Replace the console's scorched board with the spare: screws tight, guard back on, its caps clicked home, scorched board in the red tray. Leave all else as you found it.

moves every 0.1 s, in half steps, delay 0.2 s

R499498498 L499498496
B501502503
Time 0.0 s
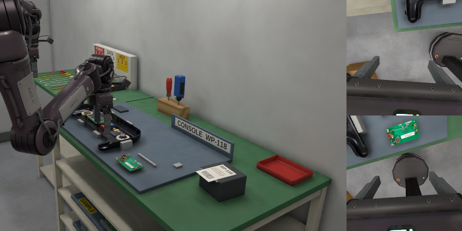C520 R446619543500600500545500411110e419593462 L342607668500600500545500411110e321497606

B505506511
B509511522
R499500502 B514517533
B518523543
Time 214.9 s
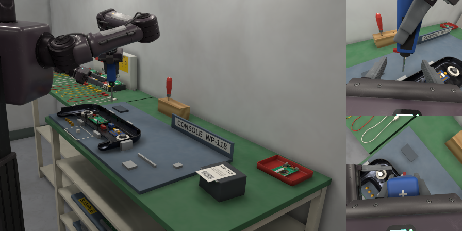C520 R432604681498591542600500506042e478539593 L422615676593537506506500400078e282578668

hold
hold
hold
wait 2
L497498500
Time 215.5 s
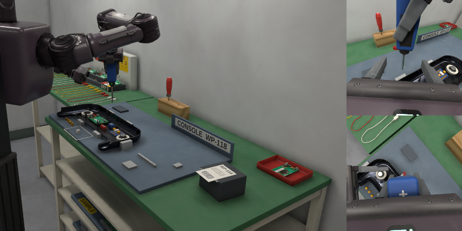C520 R432604681498591542600500506042e478539593 L421615676593537505506500400078e281578667

hold
hold
L496498498500502500460
L490502498501506504460
L482508501504510510460
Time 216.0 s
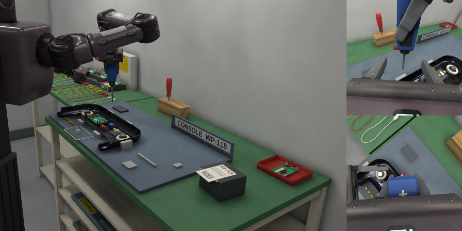C520 R432604681498591542600500506042e478539593 L420615676593537505506500400078e281578667

L467516506509522519500
R496496496 L452522509513532526462
R493498490500492500500 L440526515516536532500
R489500480500482500500 L436530516517540536500
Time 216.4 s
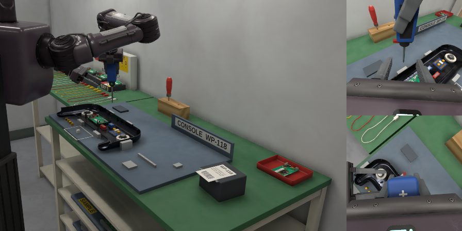C520 R432604681498591542600500506042e478539593 L415618677588547496492505400046e280574668

R480506461500468500500 L436530513516542537500
R474508448500454500500 L436532513516542537500e540440514
R470510441500448500500 L434532514517542536500e551436510
R471510439500448500500 L434528517517540536500
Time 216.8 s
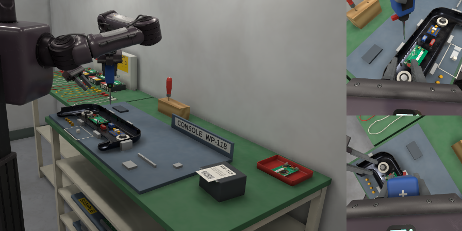C520 R429605675490591541597500524042e480541589 L401625681568570478460510409030e282562670

R475516452499458501500 L434526517516538535500
R483522467499472501500 L439526516514536533500
R489528483500484500500 L450522516513530526500
R493534490499492499500 L460516513511522520500
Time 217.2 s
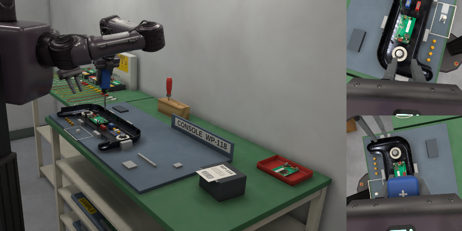C520 R423609664476591535583500556042e483545581 L387632685539587472433506426030e292550672

R495528494 L471510507505516514500
R496518496 L483504502503510509500
R497508497 L490500501503504503500
hold
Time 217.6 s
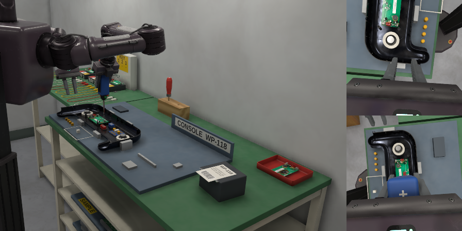C520 R422616663474591533579500561042e484547580 L380635688522593472421500438030e301544671

hold
R499496499
hold
hold
R497500497
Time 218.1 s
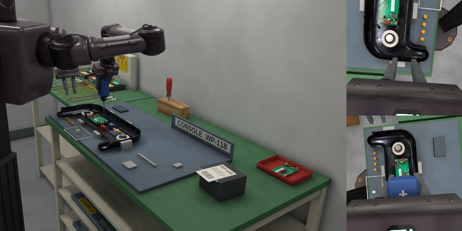C520 R422617663474591533579500561042e484548580 L379635688521594473421500439030e301543671

R497506497
R497508497
R499508499
R499512499
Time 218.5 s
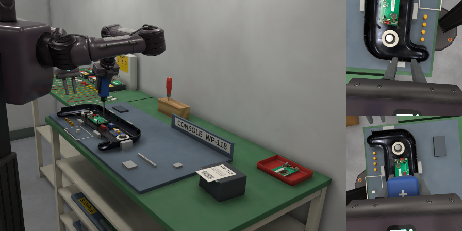C520 R422618663474591533579500561042e484548580 L379635688521594473421500439030e301543671

R497516497
R497516497
hold
hold
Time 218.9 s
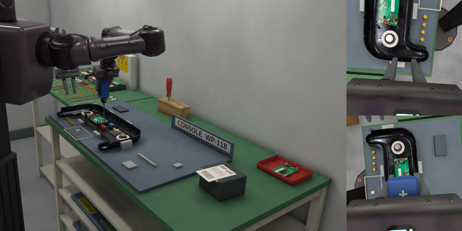C520 R423620663475591533579500561042e484549581 L379635688521594473421500439030e301543671

hold
R494508497500500503500
R496504496
hold
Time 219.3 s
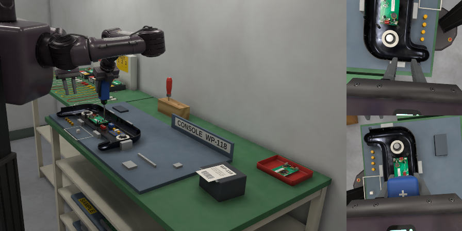C520 R423622663475591533580500561042e484550581 L379636688521594473421500439030e302543671

R497506497
hold
R497506497 L499500499
hold
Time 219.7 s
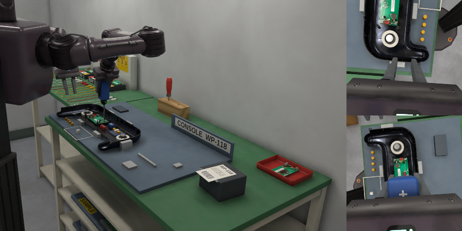C520 R422622663475591534580500560042e484550580 L379635688521594473421500439030e301543671

hold
hold
R499508496
hold
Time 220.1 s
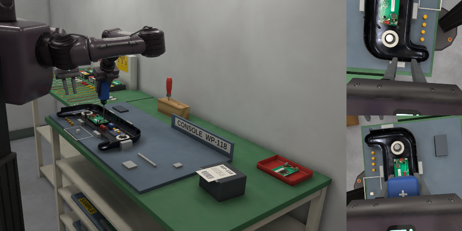C520 R422622663474591534580500560042e484550580 L379635688521594473421500439030e301543671

hold
hold
hold
R500510497e497496508
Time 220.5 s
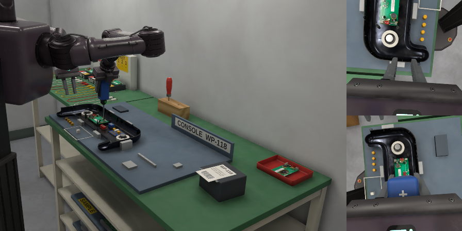C520 R422622663474590534580500560042e484550580 L379635688521594473421500439030e301543671

Re497498508
hold
hold
hold
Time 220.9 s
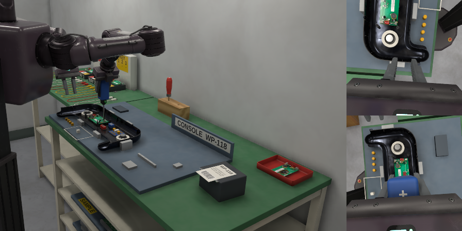C520 R422622663474590534580500560042e484549580 L379635688521594473421500439030e301543671

hold
hold
R499512496
hold
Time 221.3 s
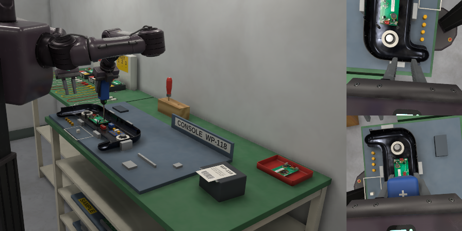C520 R422622663474590534580500560042e484549580 L379635688521594473421500439030e301543671

hold
hold
R497514494
R497516494
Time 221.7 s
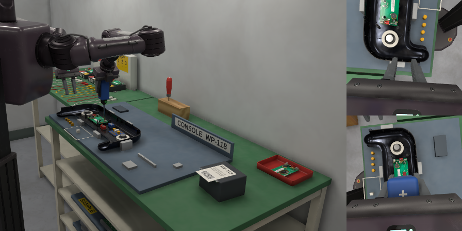C520 R422622663475590534580499560042e484549581 L379635688521594473421500439030e301543671

hold
hold
hold
hold
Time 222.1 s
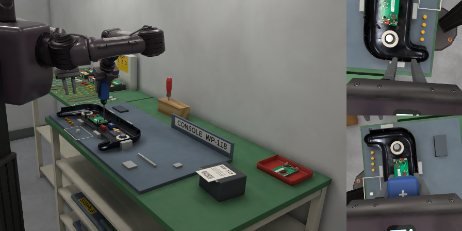C520 R422622663475591534580499560042e484549581 L379635688521594473421500439030e301543671

R499518496
hold
hold
hold
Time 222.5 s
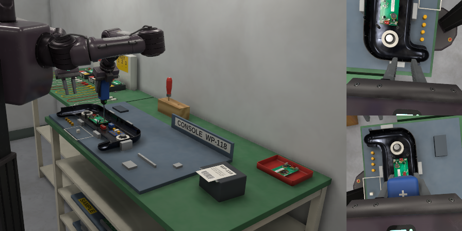C520 R422622663475591534580499560042e484549581 L379635688521594473421500439030e301543671

R499508499
R499500501
R499496501500498500500
hold
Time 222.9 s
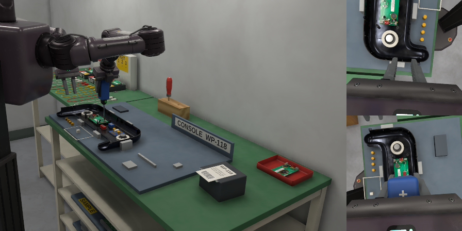C520 R422622663475591534580500560042e484549581 L379635688521594473421500439030e301543671

R497494497501496499500
R496492496
R497488497500498500500
R497486497
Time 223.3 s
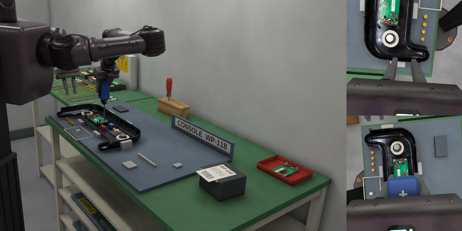C520 R423622664474591533578500562042e484549581 L379635688521594473421500439030e301543671

hold
hold
hold
hold
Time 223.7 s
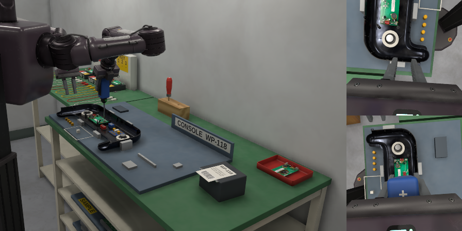C520 R422620663474591533578500563042e484549581 L379635688521594473421500439030e301543671

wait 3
R496504498
R496510498
R497506497
hold
hold
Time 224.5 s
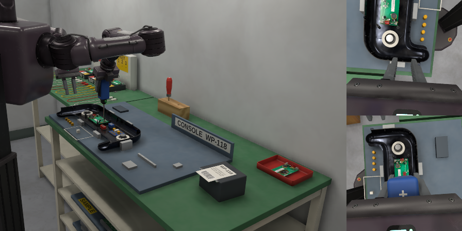C520 R422621664473591533578500563042e484549581 L379635688521594473421500439030e301543671

R496498498
hold
R496496498500498500500
hold
R497494497500496500500
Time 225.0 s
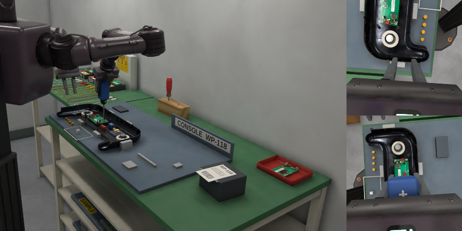C520 R422622664474591533578500563042e484549581 L379635688521594473421500439030e301543671

R497494497
R499490499501498499500
R497486497
R496488498500500500500
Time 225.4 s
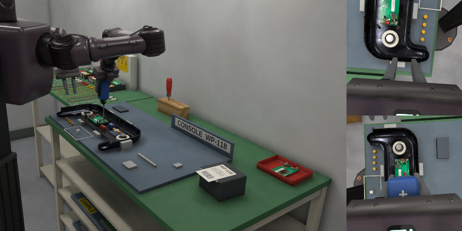C520 R422621663473591532576500565042e484549581 L379635688521594473421500439030e301543671

hold
hold
hold
R497482500500506500500e497490506
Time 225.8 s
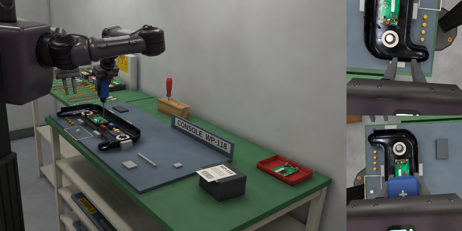C520 R422620664473591532576500565042e484549581 L379635688521594473421500439030e301543671

R494470505500510500500e494482511
R473474527500508500500e484482545
R456488549e475480573
R451496556
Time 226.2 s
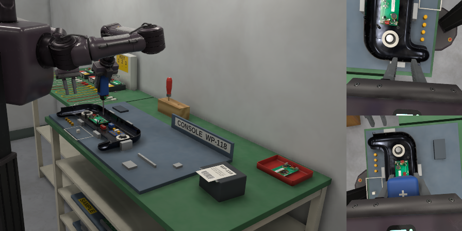C520 R421616665474591533579500561042e483547582 L379635688521594473421500439030e301543671

R459502547
R475506526
R491510505
R499506496 L500496494501500501500
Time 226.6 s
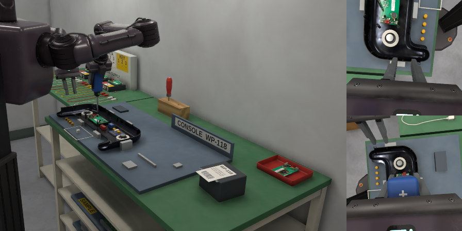C520 R411616677474591533579501561042e478544596 L379636689521594472421500439030e301543671

hold
hold
hold
L496500498
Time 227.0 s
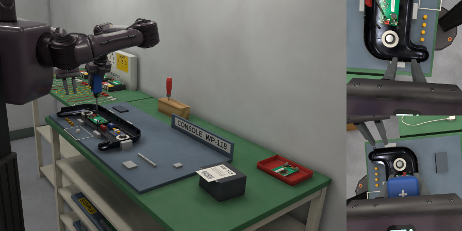C520 R411618677474591533579500561042e477544598 L379635688521594473421500439030e302543671

hold
hold
R497498497
R497500497
R497504497
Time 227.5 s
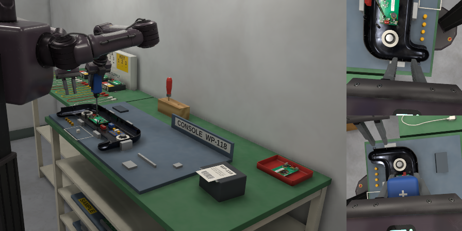C520 R411618677474591533579500561042e477544598 L379635688521594473421500439030e302543671

R497508497
R497512500
R497514500
R497514497
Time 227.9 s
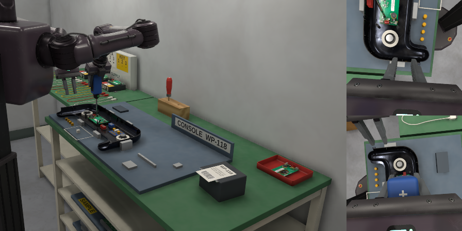C520 R411620677474591533579500561042e477545598 L379635688521594473421500439030e302543671

hold
R499514499
hold
hold
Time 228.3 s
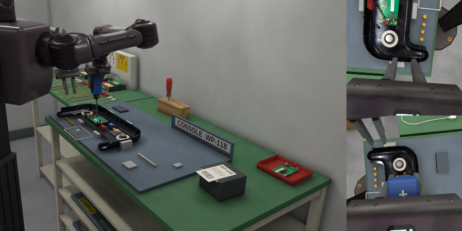C520 R411620677475591534579500561042e477545599 L379635688521594473421500439030e302543671

hold
R497516497
hold
hold
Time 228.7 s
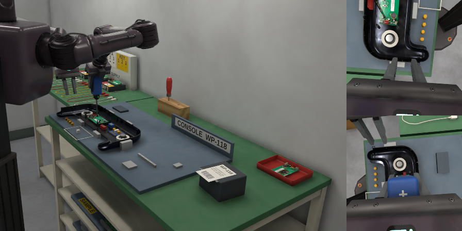C520 R411620677474591533579500562042e477545599 L379635688521594473421500439030e302543671

R499516499
hold
hold
R497518497
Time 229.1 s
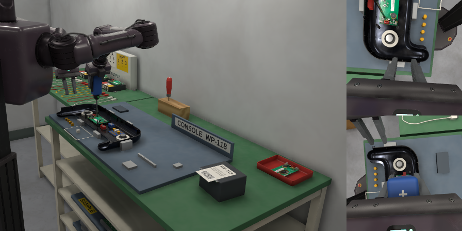C520 R411620677474591533579500562042e477545599 L379635688521594473421500439030e302543671

hold
hold
hold
hold
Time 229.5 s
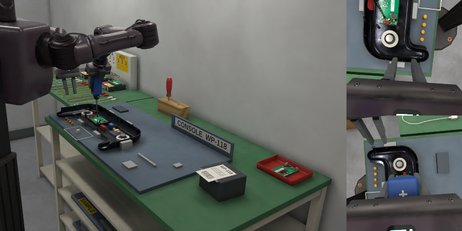C520 R411621677474591533579500562042e477546599 L379635688521594473421500439030e302543671

hold
R497518497
hold
hold
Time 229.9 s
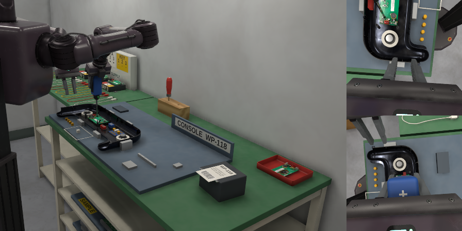C520 R411621677474591533579500561042e477546599 L379635688521594473421500439030e302543671

hold
hold
hold
hold
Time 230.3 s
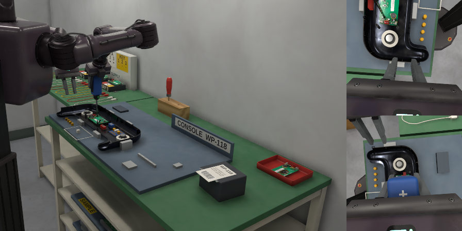C520 R411621677474591533579500561042e477546599 L379635688521594473421500439030e302543671

hold
hold
hold
hold
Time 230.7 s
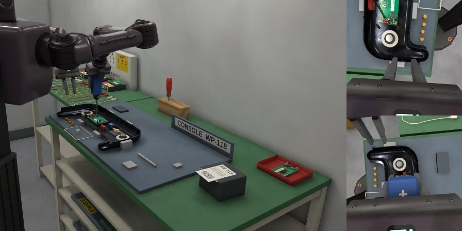C520 R411621677475591533579500561042e477546599 L379635688521594473421500439030e302543671

R497518497
hold
hold
hold
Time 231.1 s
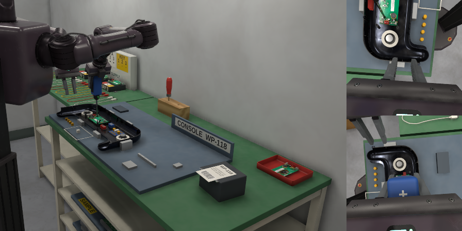C520 R411621677474591533579500561042e477546599 L379635688521594473421500439030e302543671

hold
hold
hold
hold
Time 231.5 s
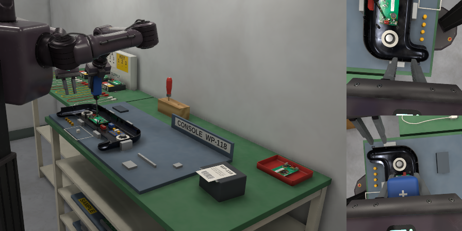C520 R411621677475591533579500561042e477546599 L379635688521594473421500439030e302543671

hold
hold
hold
R499518499
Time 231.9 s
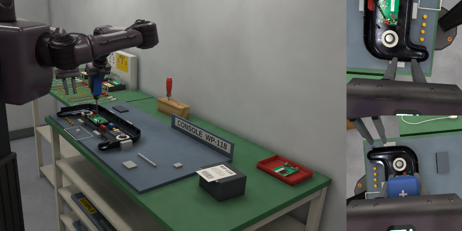C520 R411621677475591533579500561042e477546599 L379635688521594473421500439030e302543671

hold
hold
hold
hold
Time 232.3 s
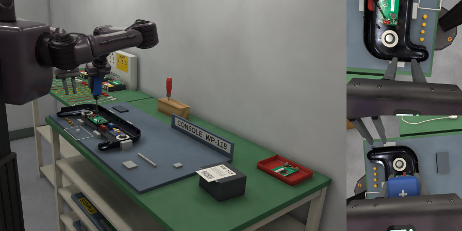C520 R411621677474591533579500561042e477546599 L379635688521594473421500439030e302543671

hold
hold
hold
hold
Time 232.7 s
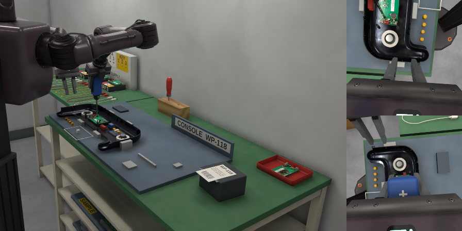C520 R411621677474591533579500562042e477546599 L379635688521594473421500439030e302543671

hold
hold
hold
R497516497
